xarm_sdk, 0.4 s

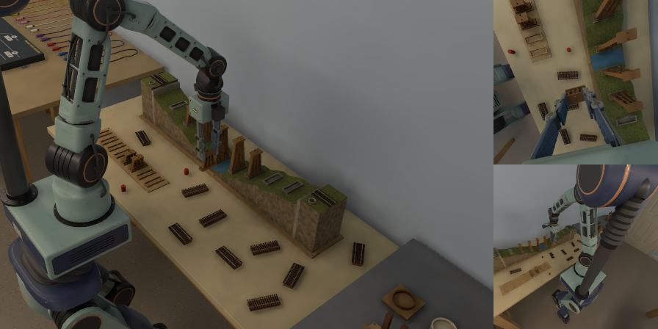R 423 6 170, 0 1 -100, 100 1 0, 34. Base. Camera -370 -1013 1112, 54 58 -61, 76 -65 6
arm.set_servo_cartesian([422.6, 5.7, 169.9, 179.9, -0.4, 90.4])
arm.set_gripper_position(210)
base.move(0.0, 0.0, 0.0)

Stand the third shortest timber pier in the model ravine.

arm.set_servo_cartesian([471.1, -88.3, 182.7, 179.7, 0.0, 90.3])
arm.set_gripper_position(151)
base.move(-0.1, 0.0, 0.0)
